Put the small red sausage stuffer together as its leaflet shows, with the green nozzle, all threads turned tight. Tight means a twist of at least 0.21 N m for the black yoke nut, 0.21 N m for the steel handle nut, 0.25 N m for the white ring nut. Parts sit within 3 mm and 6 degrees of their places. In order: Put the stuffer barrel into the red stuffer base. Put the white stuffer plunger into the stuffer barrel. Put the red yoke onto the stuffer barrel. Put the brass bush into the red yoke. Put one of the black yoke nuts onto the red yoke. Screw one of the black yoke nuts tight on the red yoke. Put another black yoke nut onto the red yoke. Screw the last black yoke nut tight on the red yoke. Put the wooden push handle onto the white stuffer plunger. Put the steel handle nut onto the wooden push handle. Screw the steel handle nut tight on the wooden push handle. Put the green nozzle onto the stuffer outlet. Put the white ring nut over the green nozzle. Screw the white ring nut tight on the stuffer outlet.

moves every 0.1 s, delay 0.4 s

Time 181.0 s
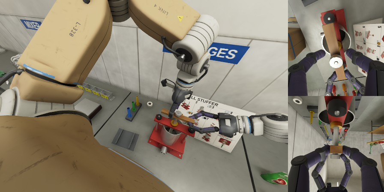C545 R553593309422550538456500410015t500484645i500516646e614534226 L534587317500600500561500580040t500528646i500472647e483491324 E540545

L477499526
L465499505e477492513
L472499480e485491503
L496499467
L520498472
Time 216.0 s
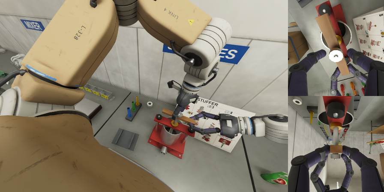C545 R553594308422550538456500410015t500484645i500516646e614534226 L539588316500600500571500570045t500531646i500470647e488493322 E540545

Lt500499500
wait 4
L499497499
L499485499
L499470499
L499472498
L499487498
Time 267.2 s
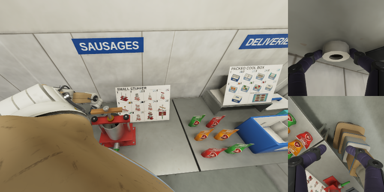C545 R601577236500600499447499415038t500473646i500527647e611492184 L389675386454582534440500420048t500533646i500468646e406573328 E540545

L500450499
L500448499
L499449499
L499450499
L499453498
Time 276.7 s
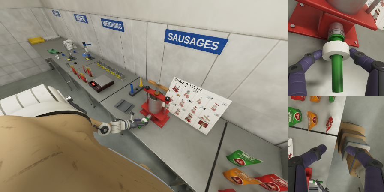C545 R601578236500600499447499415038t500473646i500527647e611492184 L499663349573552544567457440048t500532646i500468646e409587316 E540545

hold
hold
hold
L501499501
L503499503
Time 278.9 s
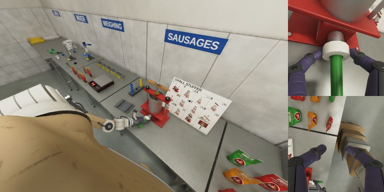C545 R601578236500600499447499415038t500473646i500527647e611492184 L504663354572553545568460439048t500533646i500468646e412588318 E540545

L501499499512500513500
L501499499511500512500
L500499499508500509500
L500499499506500506500
L500499499505500505500
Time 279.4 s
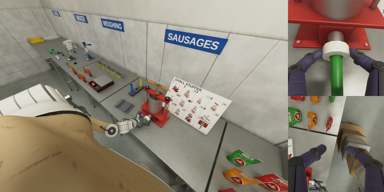C545 R601578236500600499447499415038t500473646i500527647e610492184 L504663354559557557574490434048t500533646i500468646e416592316 E540545

L500499499504500504500
L500499500504499504500e508503500
L500499499504499504500
hold
L500499500501500501500
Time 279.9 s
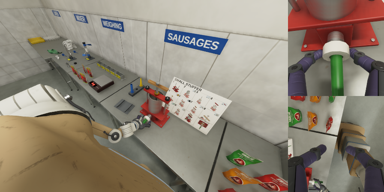C545 R601578236500600499447499415038t500473646i500527647e610492184 L504663354550557565574510433048t500533646i500468646e420596312 E540545

hold
hold
Lt500493499i500511498
Lt500499500i500500501
Lt500502500i500498500
Lt500504500i500496500
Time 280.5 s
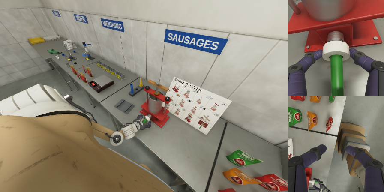C545 R601578236500600499447499415038t500473646i500527647e610492184 L504663354547556568574517435048t500533646i500468647e422597312 E540545

Lt500508500i500492500
Lt500508500i500493500
Lt500504500
hold
L502506497
L508518493
L510514492
L506493494
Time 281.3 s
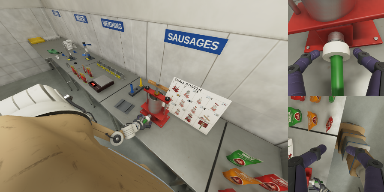C545 R601578236500600499447499415038t500473646i500527647e610492184 L504663354547556568574517435066t500542646i500459647e422597312 E540545

L504475495500501500500i500503500
L508468492i500506499
L500472499i500508499
L480479517i500509499e479482519
L472495524i500505500e478481519
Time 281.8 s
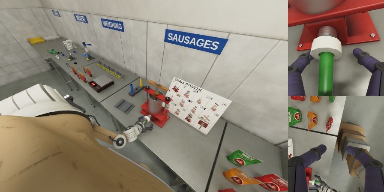C545 R601578236500600499447499415038t500473646i500527647e610492184 L507667352547556568574517435072t500542646i500454647e426600309 E540545

L483514514i500500501e494494507
L494527503
L494531504t500496500i500498500
L500526499t500492500
L515517485t500491500
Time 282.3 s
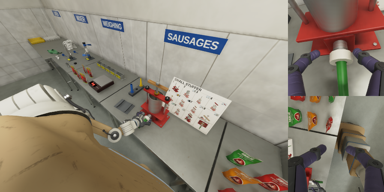C545 R601578236499600499447499415038t500473646i500527647e610492184 L503656357547556568573517434065t500542646i500461646e418594315 E540545

L522502479
L515484485t500499500
L507471492t500502500e498496506
L508467492i500504500e499496507
L500472499i500508500e494493509
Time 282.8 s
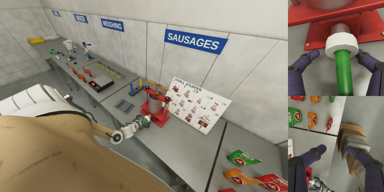C545 R601577236500600499447499415038t500473646i500527647e610492184 L504669355548556568573517434065t500541646i500459647e424599311 E540545

L480480517i500509500e479483516
L472495524i500504500e478482516
L483514514i500501500e494495504
L494527504i500499500e508506495
L494532504e511509493
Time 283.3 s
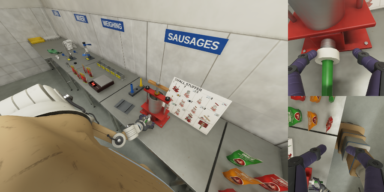C545 R601578236500600499447499415038t500473646i500527647e610492184 L509658351547556567573517434068t500541646i500456647e424598312 E540545

L500526499t500492500e514511492
L516517486t500491500e522516486
L523502479e520513488
L514483486t500500499e506503498
L506471492t500502500e496497505
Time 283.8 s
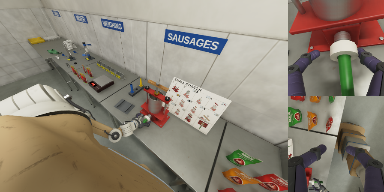C545 R601578236500600499447499415038t500473646i500527647e610492185 L502665358548556567573517434072t500548646i500460647e421596314 E540545

L508467491e498497504
L500472499i500507499
L480480517i500509499
L472495524i500504500
L484514514i500500501
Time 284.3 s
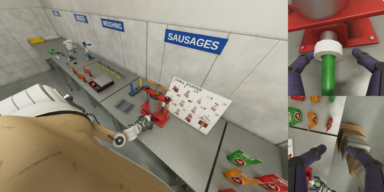C545 R601578236500600499447499415038t500473646i500527647e610492184 L508664352547556568573517434071t500540646i500453647e425599311 E540545

L495527504
L494531504i500499500
L500526499t500493500e515510494
L516516486t500492500e523514490
L523502479t500494500
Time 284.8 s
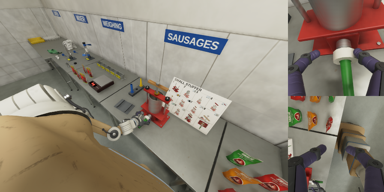C545 R601578236500600499447499415038t500473646i500527647e611492184 L503658357548556567573517434068t500545646i500460646e419594315 E540545

L514484485t500499500
L506472492t500501500
L508467491t500502500
L504480495i500508500
L491503508i500509500
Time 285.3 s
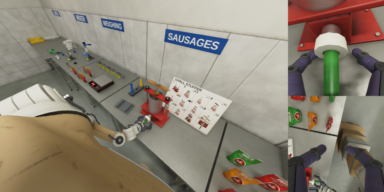C545 R601578236500600499447499415038t500473646i500527647e610492184 L507669353548556568573517434064t500540646i500459647e427600310 E540545

L483515515i500508500e494494507
L488510509e497496506
Li500500499
Li500498500
Li500497500
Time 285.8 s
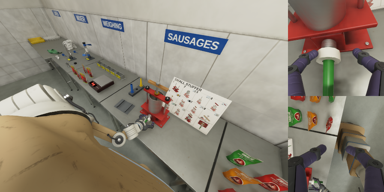C545 R601578236500600499447499415038t500473646i500527647e610492184 L508660353547556568573517434067t500541646i500458647e424598312 E540545

hold
L501501498
L506512494
L510520490
L507504492
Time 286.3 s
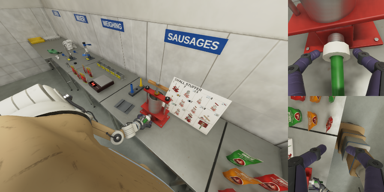C545 R601578236500600499447499415038t500473646i500527647e610492184 L505663355548556568573517434065t500541646i500460646e423597313 E540545

L504482494
L505469493i500505500
L506468493i500508500
L490475507i500510500e487488514
L473486524i500510500e477479521
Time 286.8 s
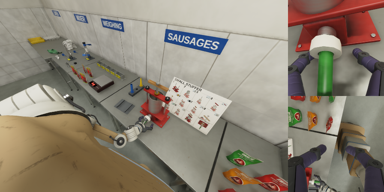C545 R601578236500600499447499415038t500473646i500527647e610492184 L508668352547556568573517434070t500541646i500455647e427600310 E540545

L476504522i500502500e485486513
L490521508i500499500e502502499
L495530502e510509493
L495530503t500495500i500498500e511509493
L507521493t500493500e518513489
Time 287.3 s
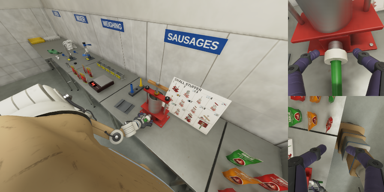C545 R601578236499600499447499415038t500473646i500527647e610492185 L504656356547556568573518434064t500541646i500461647e420595315 E540545

L521510480t500493500e523516486
L520492481t500498500e514509492
L509476490t500501500e500499502
L507468493e496496505
L507469493i500507500e498497505
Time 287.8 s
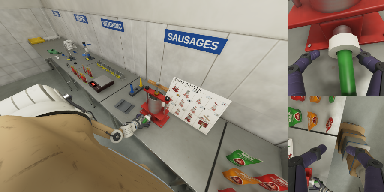C545 R601578236500600499447499415038t500473646i500527647e610492184 L503668357548556568573517434066t500542646i500460647e423597313 E540545

L491476508i500510500e487489512
L473485524i500509499e475479518
L475504522i500502500e484486511
L490522508i500499500e502502499
L496531502e511510493
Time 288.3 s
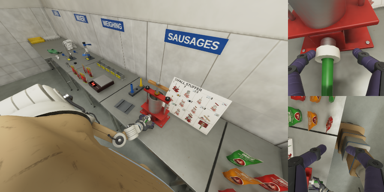C545 R601578236500600499447499415038t500473646i500527647e611492184 L510659351548557567573517434072t500541646i500453647e425598312 E540545

L495530503t500495500e511510493
L507521493t500493500i500499500e517512489
L521510480t500493500e523515486
L520492480t500497500
L510476489t500501500
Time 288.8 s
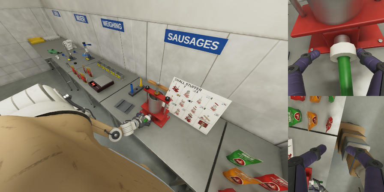C545 R601578236500600499447499415038t500473646i500527647e610492184 L503663358548556567573517434071t500547646i500460647e421595315 E540545

L507468493
L507469493i500507500
L491476508i500509500e487488513
L473486524i500509500e476479520
L476504522i500502500e484486513
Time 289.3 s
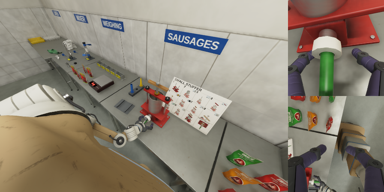C545 R601578236500600499447499415038t500473646i500527647e610492184 L508665353547556568573517434071t500540646i500453647e426599311 E540545

L490521508e502502499
L496530502i500498500e510509493
L495530503t500495500e511509492
L506522493t500493500e518513489
L521511480t500493500e523516486
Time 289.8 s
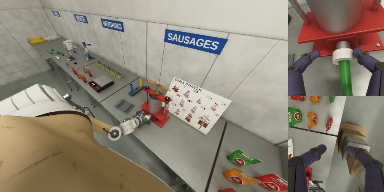C545 R601578236500600499447499415038t500473646i500527647e610492184 L503657358548556568573517434065t500542646i500461647e419593317 E540545

L520492481t500497500e514509492
L510476490t500501500e501499502
L506468493e496496506
L508471492i500507499
L498492501i500509499
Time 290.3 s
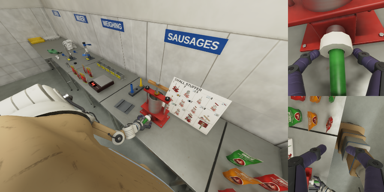C545 R601578236500600499447499415038t500473646i500527647e611492184 L506669355548556568573517434065t500541646i500459647e427599311 E540545

L486511512i500510499
L484515512i500507500
L492506506500500500500
Li500499501
Li500497501
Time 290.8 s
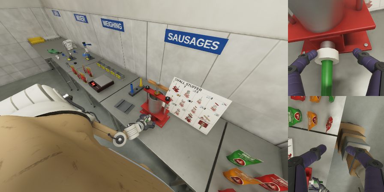C545 R601577236500600499447499415038t500473646i500527647e610492184 L510659352548556568573517434069t500542646i500457646e425598313 E540545

Li500497500
Li500498500
L502506497
L507518492
L509514490
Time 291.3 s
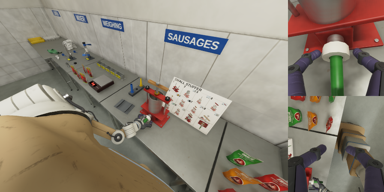C545 R601577236500600499447499415038t500473646i500527647e610492184 L506663355547556568573517434064t500542646i500461647e424597313 E540545

L505493493
L504475495e496495508
L508467492i500507500e498495508
L500471499i500509499e493492509
L479480517i500510499e478482516
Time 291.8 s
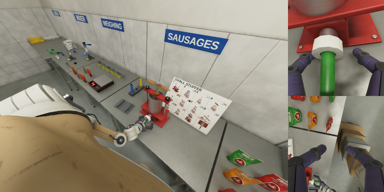C545 R601577236500600499447499415038t500473646i500527647e610492184 L508668353547556568573518434069t500542646i500456647e427600310 E540545

L472495524i500505500e477481516
L483513514i500500501
L495526503i500498500
L494532504t500497500
L500527499t500493500i500499500
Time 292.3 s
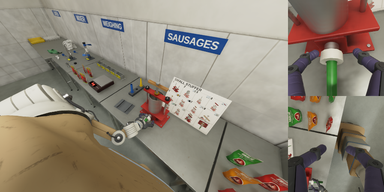C545 R601578236500600499447499415038t500473646i500527647e610492184 L507657355547556568573518434065t500542646i500460646e422596315 E540545

L516517485t500492500
L522501479
L515482486t500499500e507502500
L507471493t500502500e497495508
L509467492t500502500e498496507
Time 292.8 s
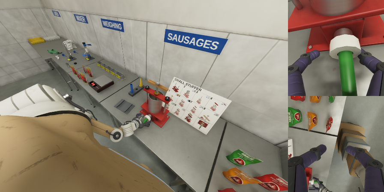C545 R601578236500600499447499415038t500473646i500527647e610492184 L503668359548556568573517434068t500544646i500459646e423597314 E540545

L503481495i500508500
L490503507i500509499
L484514513i500508499
L488511509i500506499
Li500501500
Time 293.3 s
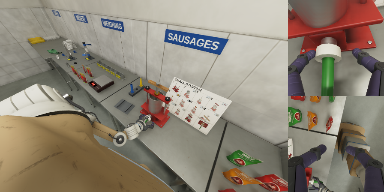C545 R601578236500600499447499415038t500473646i500527647e611492184 L510661352547556568573517434072t500541646i500452647e426598312 E540545

Li500498501
Li500497501
hold
L500498500499500499500t500499500i500499500
L499498500496500495500i500501500
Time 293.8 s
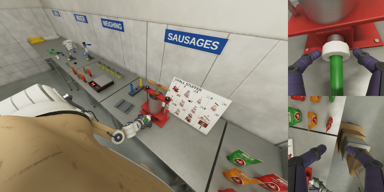C545 R601578236500600499447499415038t500473646i500527647e610492184 L506663356547556568573517434063t500542646i500462646e424597313 E540545

L499498500493500491500i500501500
L498499500491500489500
L498499500490500488500
L498499500489500488500
L499499500489501488500
L498498501490501488500e492490509
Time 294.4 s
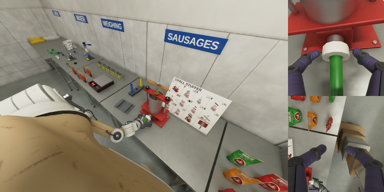C545 R601578236500600499447499415038t500473646i500527647e610492184 L506663356551557565574510434065t500541646i500460647e422596314 E540545

L498499500491500489500
L499499499494500493500
hold
hold
hold
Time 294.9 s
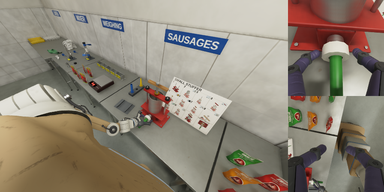C545 R601578236500600499447499415038t500473646i500527647e610492184 L506663356562556554573482434064t500541646i500460647e416591317 E540545

Lt500488500i500512500
hold
Lt500496500i500503500
Lt500494498i500511497
Lt500485496i500525493
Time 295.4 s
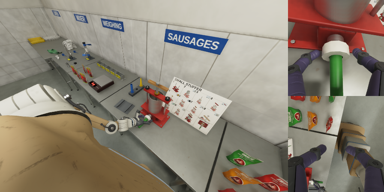C545 R601578236500600499447499415038t500473646i500527647e610492184 L506663356566555551572474436063t500540646i500461647e415590318 E540545

Lt500476492i500536486
Li500535487
L499498499t500475492i500536487
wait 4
L499498499503500504500
L500498498507500508500
L500498498509500511500
L500498498510500511500
L500498498510500511500
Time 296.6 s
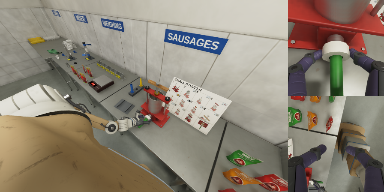C545 R601578236500600499447499415038t500473646i500527647e610492184 L506663356566555551572474436047t500532645i500469646e415590318 E540545

L500498498509500511500
L500498498509500511500
L500498498510500510500
L500498498510500511500e516509495
L500498498510500511500
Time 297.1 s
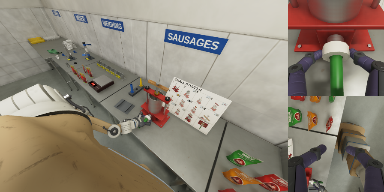C545 R601578236500600499447499415038t500473646i500527647e610492184 L506663356556557560574497433047t500532645i500469646e419593316 E540545

L500498498510500511500
L500498498510500511500
L500498498510500511500
L500498498509500510500
L500498498507500508500
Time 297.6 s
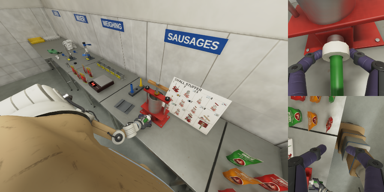C545 R601578236500600499447499415038t500473646i500527647e610492184 L506663356545556569573522435047t500532645i500469646e425598313 E540545

L500498499505500505500
L499499499500500500500
hold
hold
hold
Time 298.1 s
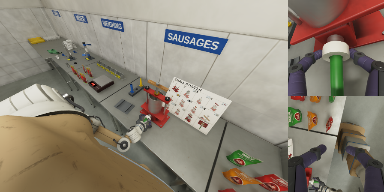C545 R601578236500600499447499415038t500473646i500527647e610492184 L506663355536552577567543440047t500532645i500469646e433602308 E540545

hold
L499498499t500478493i500533488
Lt500490498i500516497
Lt500501500i500499500
Lt500502500i500498500
Lt500504500i500496500
Lt500508500i500492500
Lt500508500
Lt500504500
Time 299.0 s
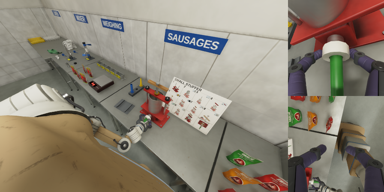C545 R601578236500600499447499415038t500473646i500527647e610492184 L506663355536552577567543440049t500533646i500468647e433602308 E540545

Li500498500
hold
hold
hold
L500498499
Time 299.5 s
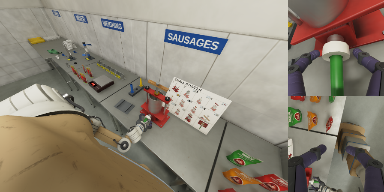C545 R601578236500600499447499415038t500473646i500527647e610492184 L506663356536552577567544440066t500541646i500459647e433602308 E540545

L501491496
L503480490
L500468483
L496458478e491503487
L489453475e485506474
L483452475e481507462
L480456477e482506457
L480461480e486504454
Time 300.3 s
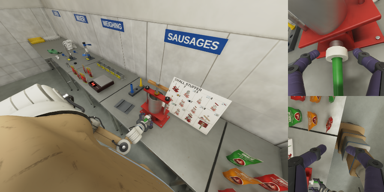C545 R601578236500600499447499415038t500473646i500527647e610492184 L507654351536552577567543439066t500541646i500459647e432602308 E540545

L484469485e490503458
L488477489e494501465
L493487494e498501478
L496494497
hold
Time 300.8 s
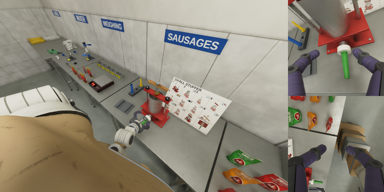C545 R601578236500600499447499415038t500473646i500527647e611492185 L499633340537553576566543439066t500541646i500459647e423604291 E540545

hold
hold
hold
hold
hold
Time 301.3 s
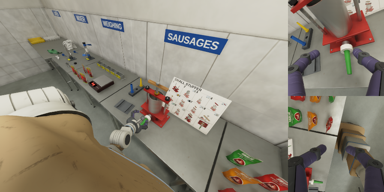C545 R601578236500600499447499415038t500473646i500527647e610492185 L496628338536552577567543440066t500541646i500459647e421605281 E540545

hold
hold
hold
hold
hold
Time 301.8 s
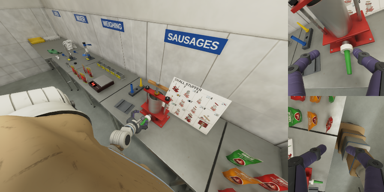C545 R601578236500600499447499415038t500473646i500527647e610492185 L496628338536552577567544440066t500541646i500459647e421605281 E540545

done
